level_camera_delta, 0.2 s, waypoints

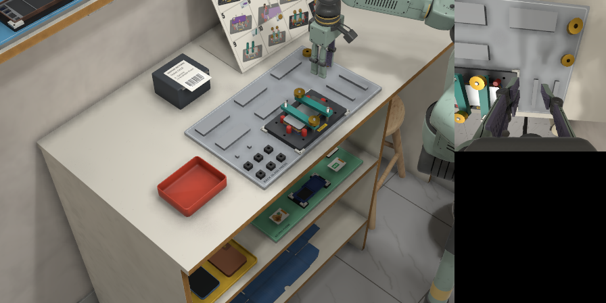R 207 1137 1365, 1 100 -1, 64 0 77, 41. Base. Camera 2080, -4 73 68, 100 5 0

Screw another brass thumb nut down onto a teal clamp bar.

R509506540501455501500 B500500500
